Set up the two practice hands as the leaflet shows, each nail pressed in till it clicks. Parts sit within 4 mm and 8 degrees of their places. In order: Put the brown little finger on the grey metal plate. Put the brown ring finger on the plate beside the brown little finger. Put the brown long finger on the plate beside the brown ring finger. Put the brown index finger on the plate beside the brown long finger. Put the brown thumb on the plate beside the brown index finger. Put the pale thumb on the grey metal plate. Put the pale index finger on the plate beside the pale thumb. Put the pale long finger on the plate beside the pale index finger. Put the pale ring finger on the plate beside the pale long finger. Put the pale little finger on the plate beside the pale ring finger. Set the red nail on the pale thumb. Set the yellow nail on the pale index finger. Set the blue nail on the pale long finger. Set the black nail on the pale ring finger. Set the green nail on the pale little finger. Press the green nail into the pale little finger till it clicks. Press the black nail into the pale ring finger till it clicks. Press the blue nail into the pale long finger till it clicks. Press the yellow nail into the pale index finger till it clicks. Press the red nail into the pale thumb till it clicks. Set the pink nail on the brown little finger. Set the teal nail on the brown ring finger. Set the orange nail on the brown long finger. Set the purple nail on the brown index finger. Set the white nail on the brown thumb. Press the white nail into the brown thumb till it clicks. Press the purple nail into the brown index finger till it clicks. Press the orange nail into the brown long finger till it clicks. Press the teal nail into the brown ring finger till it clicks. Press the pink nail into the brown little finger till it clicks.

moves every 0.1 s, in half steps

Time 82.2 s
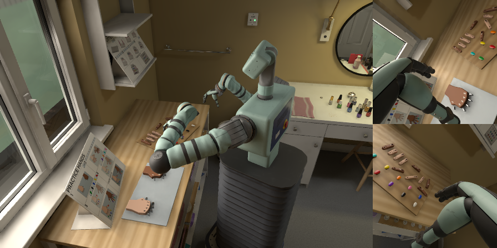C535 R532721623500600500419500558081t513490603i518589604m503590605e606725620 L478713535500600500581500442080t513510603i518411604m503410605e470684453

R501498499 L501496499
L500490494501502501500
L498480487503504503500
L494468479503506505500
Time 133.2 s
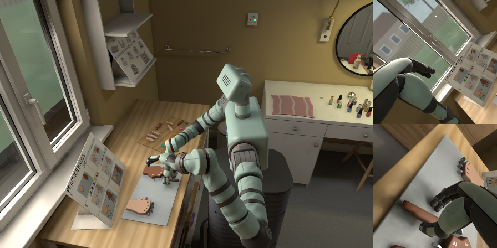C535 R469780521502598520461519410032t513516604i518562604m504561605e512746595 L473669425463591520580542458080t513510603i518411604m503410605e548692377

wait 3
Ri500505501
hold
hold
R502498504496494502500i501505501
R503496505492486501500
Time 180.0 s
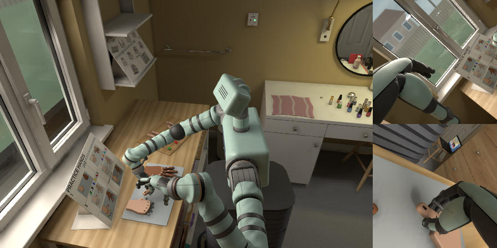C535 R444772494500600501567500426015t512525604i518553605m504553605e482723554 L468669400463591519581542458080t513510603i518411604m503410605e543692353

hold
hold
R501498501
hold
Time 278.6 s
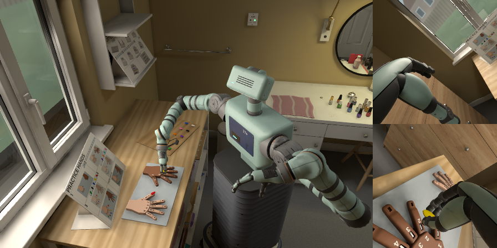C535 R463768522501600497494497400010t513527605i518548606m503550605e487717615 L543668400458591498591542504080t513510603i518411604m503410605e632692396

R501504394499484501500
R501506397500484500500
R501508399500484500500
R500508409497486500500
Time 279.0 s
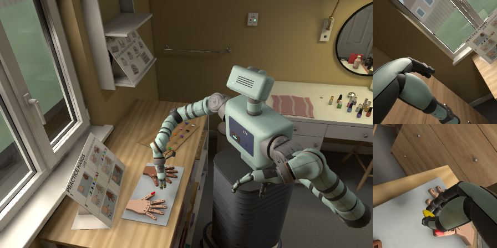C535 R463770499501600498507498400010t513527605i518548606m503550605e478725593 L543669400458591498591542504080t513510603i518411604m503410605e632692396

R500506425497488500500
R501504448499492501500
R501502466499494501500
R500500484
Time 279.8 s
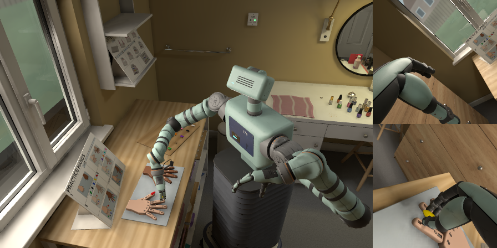C535 R463772484501600497515497401010t513527605i518548606m503550605e476728579 L543669400458591498591542504080t513510603i518411604m503410605e632692396

hold
R500498506
hold
hold
hold
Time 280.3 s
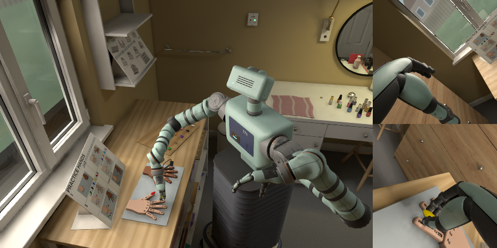C535 R462772485501600497515497401010t513527605i518548606m503550605e476728579 L543669400458591498591542504080t513510603i518411604m503410605e632692396

R502504504
R500510506501500501500
R500514506
R500516506501502501500
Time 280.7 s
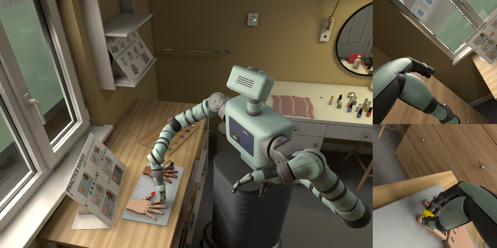C535 R462775486501600498514498401010t513527605i518548606m503550605e476729579 L543669400458591498591542504080t513510603i518411604m503410605e632692396

R502514504
R501512501
R500508503
R500504503
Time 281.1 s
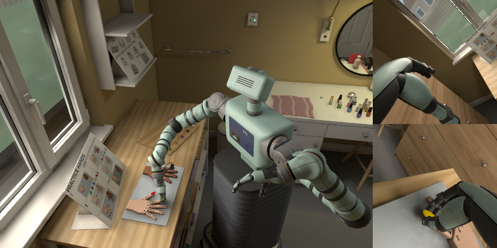C535 R462778486500600498514498401010t513527605i518548606m503550605e477730579 L543669400458591498591542504080t513510603i518411604m503410605e632692396

R501502501
hold
hold
hold
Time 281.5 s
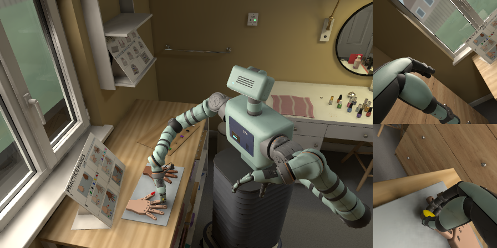C535 R462778486500600498514498401010t513527605i518548606m503550605e478730579 L543669400458591498591542504080t513510603i518411604m503410605e632692396

R501502501
R501502501500502500500
hold
R501498501500504500500
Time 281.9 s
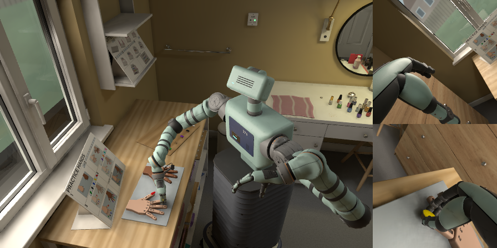C535 R462779485500600498512498401010t513527605i518548606m503550605e478731579 L543669400458591498591542504080t513510603i518411604m503410605e632692396

Rt500506498
R501496501499502501500
R501496501500504500500
hold
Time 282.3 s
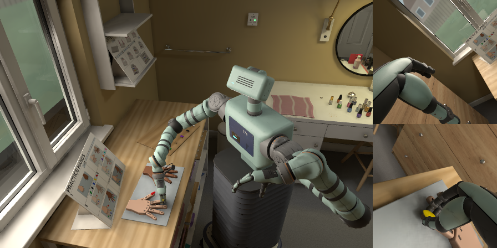C535 R463779485500600499510499400010t513527605i518548606m503550605e478731579 L543669400458591498591542504080t513510603i518411604m503410605e632692396

R500498500500502500500
hold
R501498501499504501500
hold
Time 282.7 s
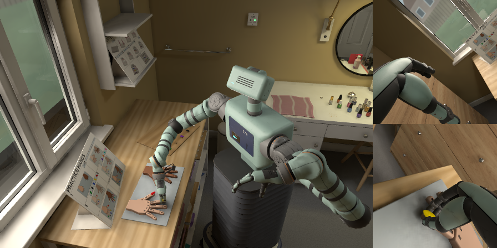C535 R463779485500600498508498400010t513527605i518548606m503550605e478731579 L543669400458591498591542504080t513510603i518411604m503410605e632692396

R501496501500502500500
R500496500500504500500
hold
hold
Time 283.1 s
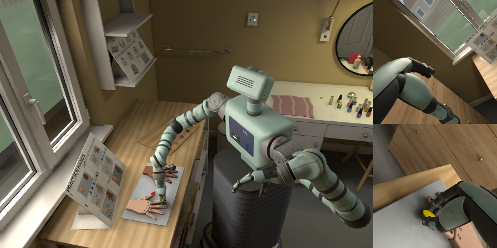C535 R463779485500600498506498400010t513527605i518548606m503550605e478731579 L543669400458591498591542504080t513510603i518411604m503410605e632692396

hold
Rt500503499i500498499m500499499
Rt501500500i500499500m500499500
Rt500499500i500501500m500501500
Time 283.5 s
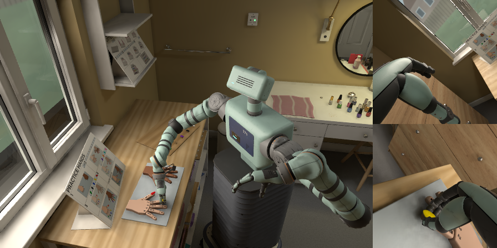C535 R463779485500600498506498400011t513526605i518549606m503550605e478731579 L543669400458591498591542504080t513510603i518411604m503410605e632692396

Rt500499500i500502500m500502500
Rt500498500i500503500m500503500
Rt500497500i500503500m500504500
Ri500506500
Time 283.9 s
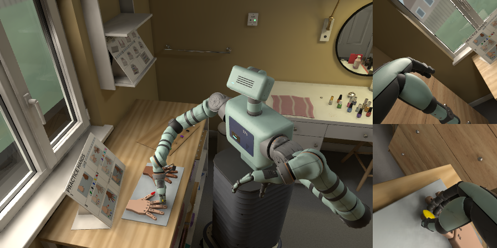C535 R463779485500600498506498400017t513523605i518552606m503554605e478731579 L543669400458591498591542504080t513510603i518411604m503410605e632692396

hold
Rm500501500
Ri499501499
hold
Rt500501500
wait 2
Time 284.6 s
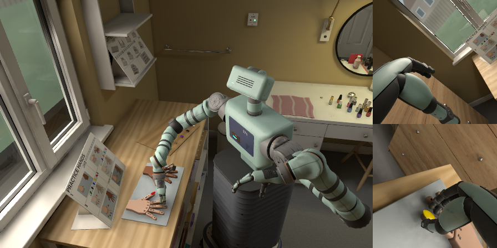C535 R463779485500600498506498400020t513523605i518556605m503555605e478731579 L543669400458591498591542504080t513510603i518411604m503410605e632692396

R501484501
R503468505e497494503
R508456518499502499500
R515454535499506499500
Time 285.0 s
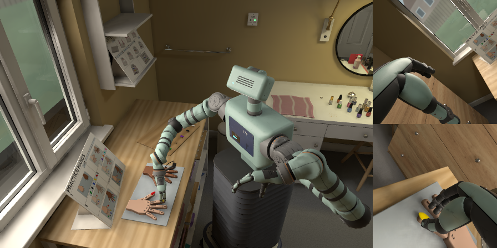C535 R463773486500600498505498400020t513523605i518556605m503555605e478729581 L543669400458591498591542504080t513510603i518411604m503410605e632692396

R526464561500508500500
R536474583500508500500
R543484594501510499500
R543490597501510499500
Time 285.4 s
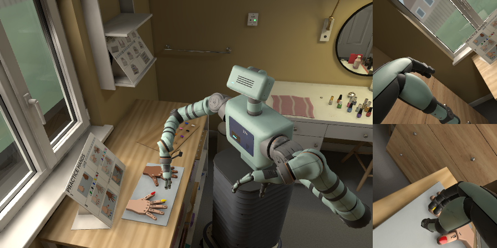C535 R471767503499600498498498400020t513523605i517556605m503555605e481725599 L543669400458591498591542504080t513510603i518411604m503410605e632692396

R544492598499510499500
R544492598499510499500
R543494599501510499500
R543494599501510499500
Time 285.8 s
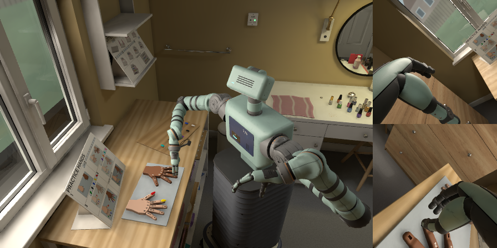C535 R480766524499600497490497401020t513523605i517556605m503555605e492715620 L543668400458591498591542504080t513510603i518411604m503410605e632692396

R541494598501510499500e561422578
R540494600501510499500
R537496600500510500500
R533496596500510500500
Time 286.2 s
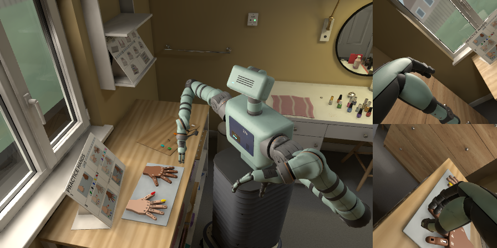C535 R489765546499600497482497402020t513523605i518556605m503555605e506693636 L543668400458591498591542504080t513510603i518411604m503410605e632692396

R526496576501508499500
R522496554501504499500
R518498546500504500500
R516498546500504500500e548484518
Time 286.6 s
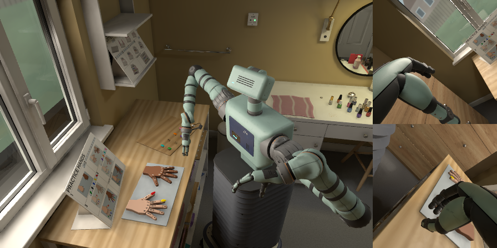C535 R494764559500600497477497403020t513523605i518556605m503555605e512674637 L543669400458591498591542504080t513510603i518411604m503410605e632692396

R512498556501506501500e579506535
R516498570501508501500e626536548
R520496580501508499500e660558543
R521496588500506500500e674572520
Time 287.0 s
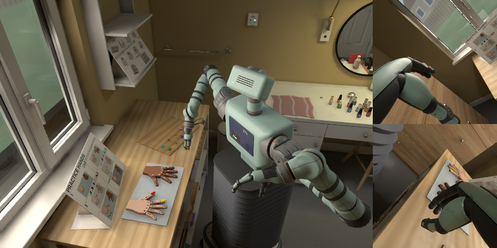C535 R497764574499600497471497404020t513523605i517556605m503555605e538680646 L543668400458591498591542504080t513510603i518411604m503410605e632692396

R520498598500508500500e667572495
R516500602501510499500e636560479
R513502603501510499500e609552471
R508504606501510499500e579552468
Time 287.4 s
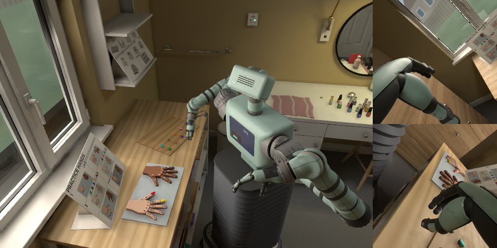C535 R500764596498600497465496406020t513523605i517556605m503555605e570694643 L544668400458591498591542504080t513510603i518411604m503410605e632692396

R504506605501510499500e553554470
R498508605501510499500e531560474
R494508607501510499500e511562478
R491508604501510499500e492558485
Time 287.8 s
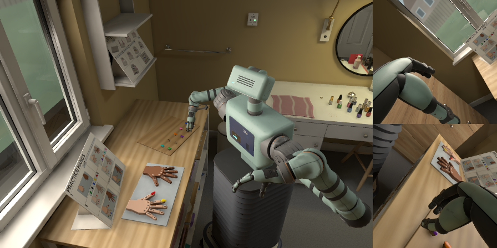C535 R500765620498600496458496410020t513523605i517556605m503555605e578707636 L543668400458591498591542504080t513510603i518411604m503410605e632692396

R486510603501512499500e477550493
R482510602501512499500e462528507
R478512598501510499500e454510516
R475510585503508497500e450504517
